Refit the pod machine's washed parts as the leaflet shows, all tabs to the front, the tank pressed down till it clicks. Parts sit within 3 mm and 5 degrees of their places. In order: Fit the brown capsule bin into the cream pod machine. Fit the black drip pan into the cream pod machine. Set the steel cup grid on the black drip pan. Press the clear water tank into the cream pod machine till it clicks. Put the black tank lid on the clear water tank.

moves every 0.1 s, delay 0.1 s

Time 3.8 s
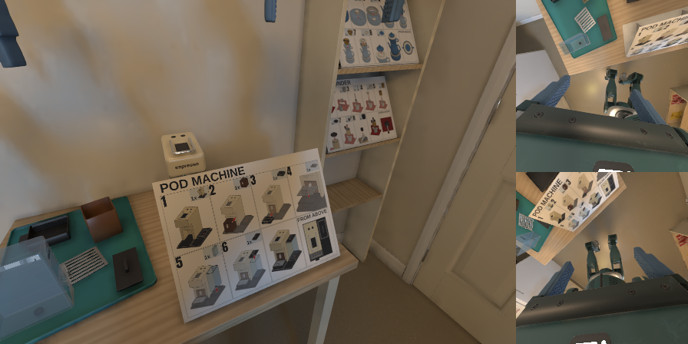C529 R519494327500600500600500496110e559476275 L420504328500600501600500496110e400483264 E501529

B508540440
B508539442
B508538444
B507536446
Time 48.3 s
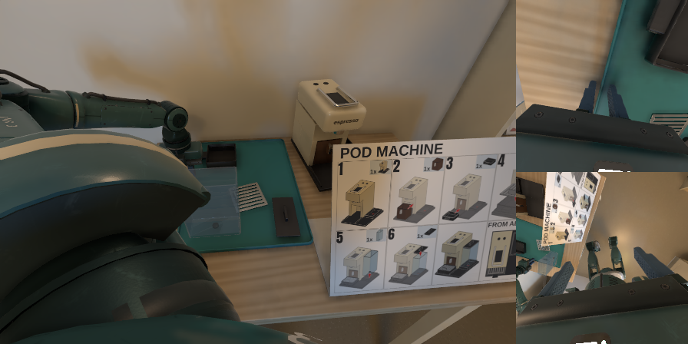C541 R583491282500600500563500422110e570472218 L450624387500600500600500507023e409538333 E550541

hold
hold
hold
hold
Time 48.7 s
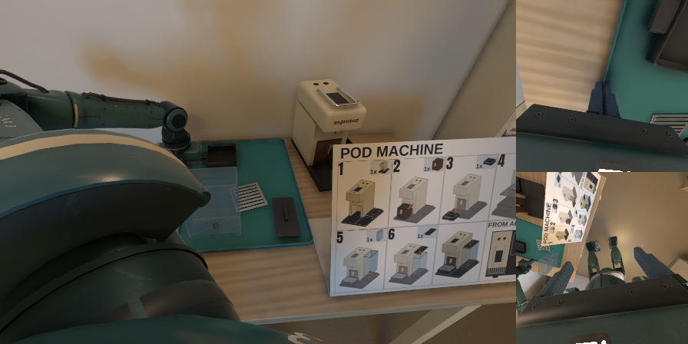C541 R583490282500600500563500422110e570472218 L450624387500600501600500507004e408538332 E550541

hold
L497500497500499500500
L493500494500498500500
L488500491500497500500
L484500491500496500500
L482499489500496501500
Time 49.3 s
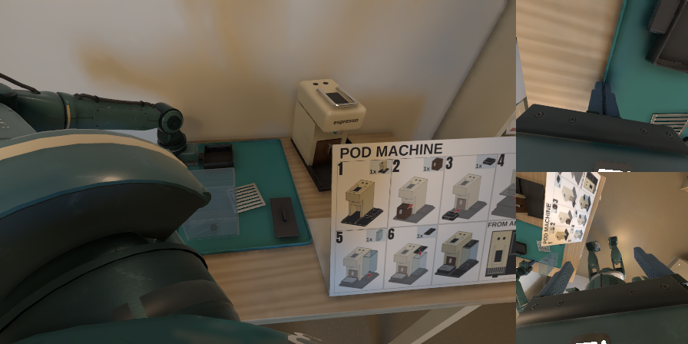C542 R583491282500600500563500422110e570472218 L448624384501600501600499509004e407537330 E550541

L481499488500496501500e489499484
L480499487500496501500
L480499487500495501500
L480499487500495501500
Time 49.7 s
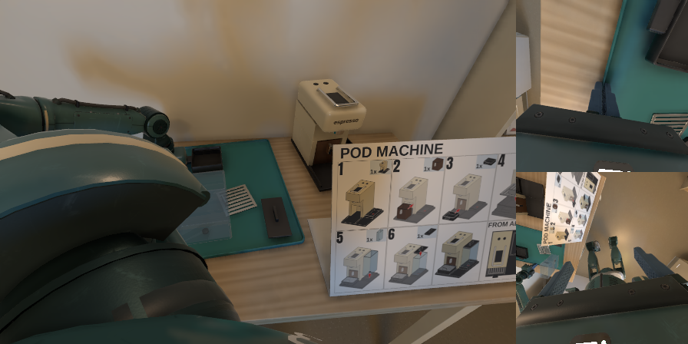C542 R583491282500600500563500422110e570472218 L440624380500600501599499516004e403536324 E550541

L480499487500496500500
L481499488500496500500
L483499489500496501500
L486499491500497501500
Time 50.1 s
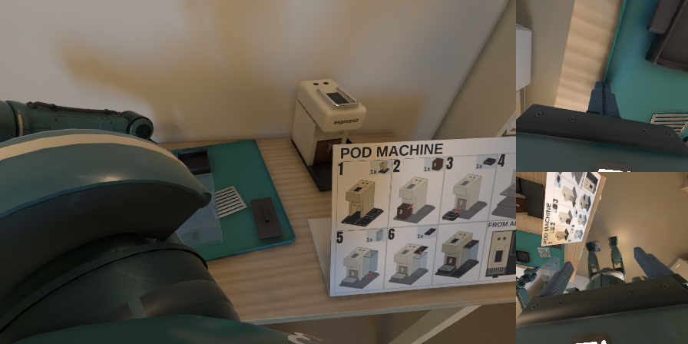C542 R583491282500600500563500422110e570472218 L433624375501600501598499522004e399534317 E550541

L489499492500498501500
L491499493500498500500
L492498495e497502493
L494498497500499501500
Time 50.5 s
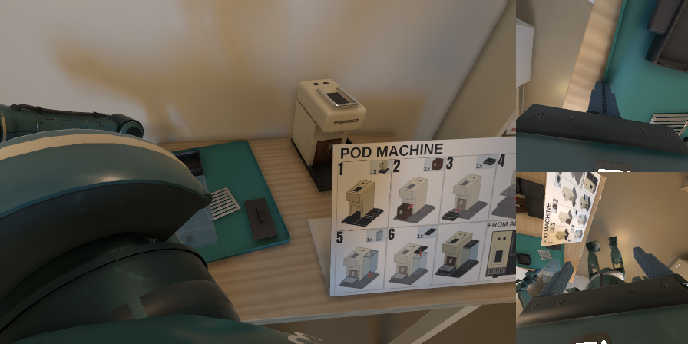C542 R583491282500600500563500422110e570472218 L428625371501600501597499525004e397533313 E550541

hold
hold
L500499500
L500499500500500500518
hold
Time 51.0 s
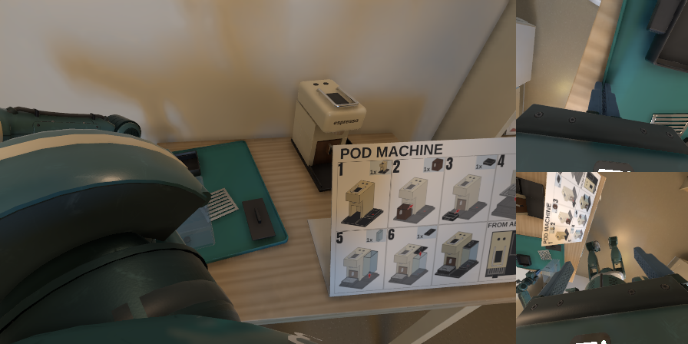C542 R583491282500600500563500422110e570472218 L427625371500600501597500526004e397533312 E550541

hold
hold
hold
hold
L500490500500502500500
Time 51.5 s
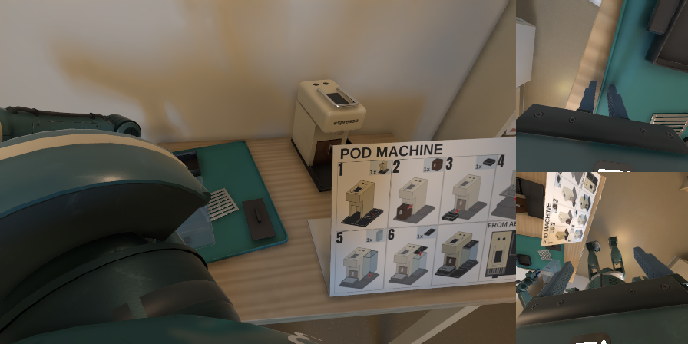C542 R583491282500600500563500422110e570472218 L427624371500600501597500526022e397533312 E550541

L500481501500505499500
L501479504501513499500
L502484509502520498500
L503489518503526497500
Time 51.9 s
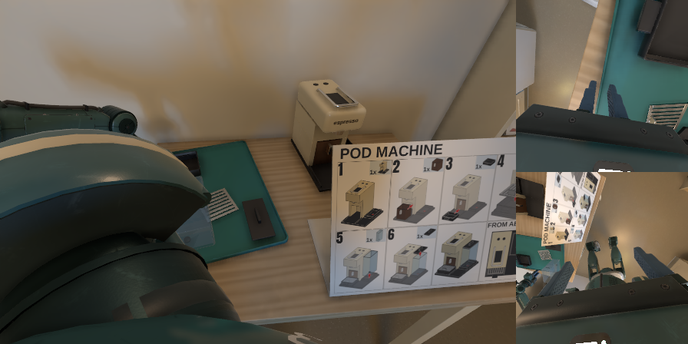C541 R583491282500600500563500422110e570472218 L428618372501600502599498513022e396532310 E550541

L504492525505530496540e502508507
L506492527505532496540e503511510
L505491525505532497540
L506490525506532497540
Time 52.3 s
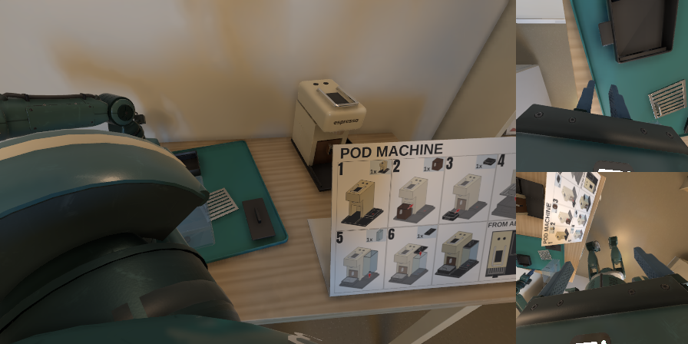C542 R583491282500600500563500422110e570472218 L429614381508600506597494476031e397534312 E550541

L506491525506532497540
L506492525506532497540
L506492523506531497540
L506491523506530497540
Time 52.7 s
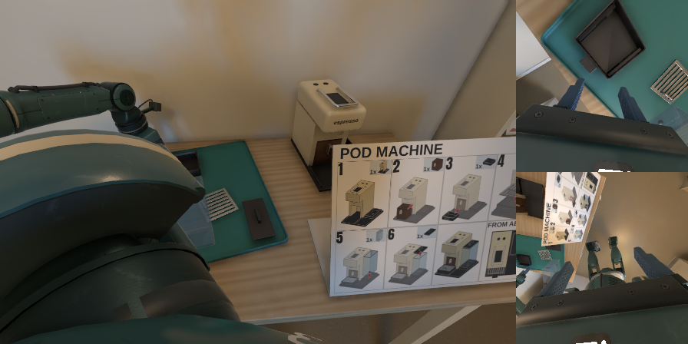C542 R583491282500600500563500422110e570472218 L432610392517598509571494430072e400538319 E550541

L506491522506529498534
L504495517505525498500
L503499511504521498500
L502502505503515499500
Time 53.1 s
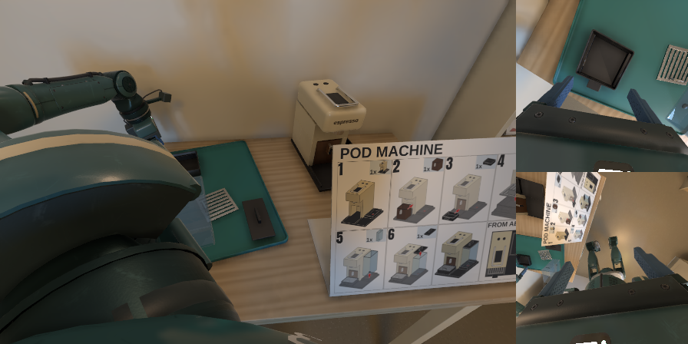C542 R583491282500600500563500422110e570472218 L434607400524597509543498410103e402539324 E550541

L501503502502510500500e503505504
L501502501501506500500
hold
hold
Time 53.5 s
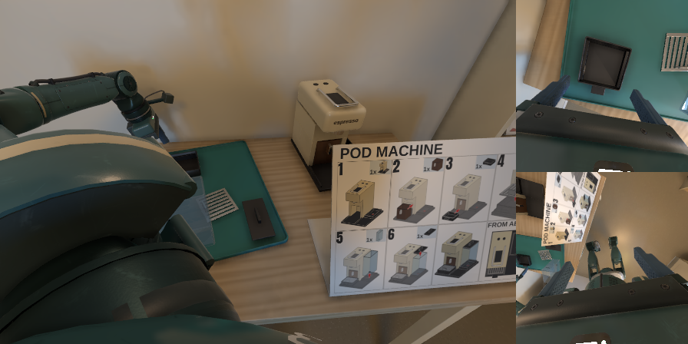C541 R583491282500600500563500422110e570472218 L435608401526596507527500404110e403541326 E550541

hold
hold
L500509500500500499500
L501517501
L503522501500500499500
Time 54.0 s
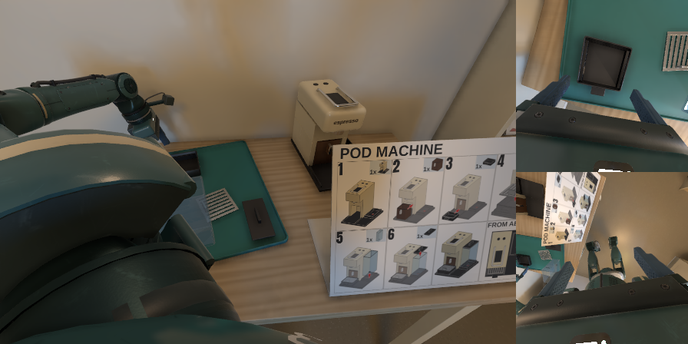C541 R583491282500600500563500422110e570472218 L435610401527596507526500404110e403541326 E550541

L503521501
L503519501
L503516501
L502512501
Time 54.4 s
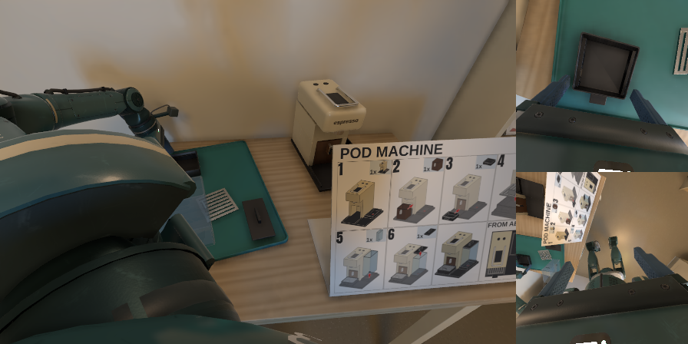C541 R583491282500600500563500422110e570472218 L436619402527596507526500404110e405541328 E550541

L502509501
hold
hold
hold
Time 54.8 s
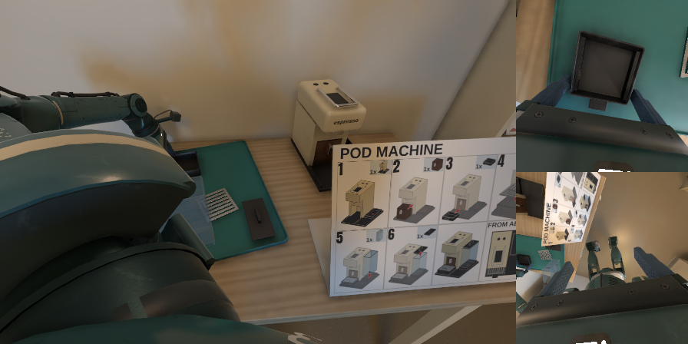C542 R583491282500600500563500422110e570472218 L437622402527596507526500404110e406542330 E550541

L500500499500500500478
hold
hold
hold
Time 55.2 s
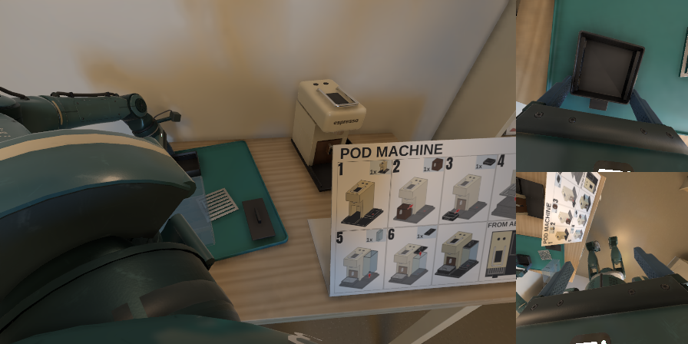C541 R583491282500600500563500422110e570472218 L437622402527596507526500404100e406542330 E550541

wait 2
L500496500
L500492500
L502485500
L503481499
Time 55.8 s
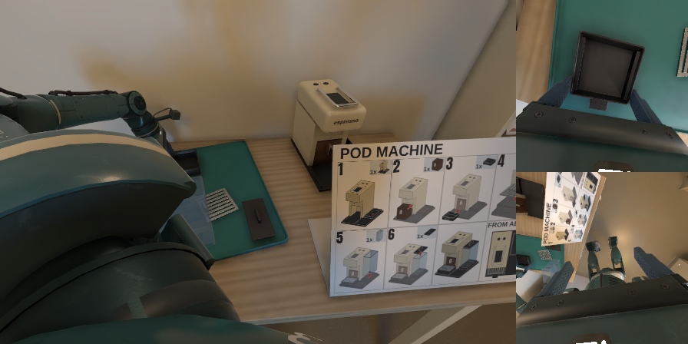C542 R583491282500600500563500422110e570472218 L437619402527596507526500404099e406541329 E550541

L506477498
L507478497
L506483498
L504489499
